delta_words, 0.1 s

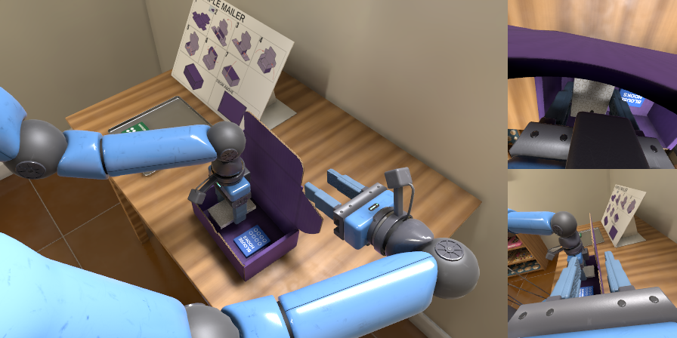R 115 499 377, -56 26 78, 81 1 58, 40. L -55 723 483, 0 100 0, 58 0 -81, 59. Base. Camera 774, 0 77 64, 100 0 0

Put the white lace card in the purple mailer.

L down 24 tipaway 0 close 1 B500500500
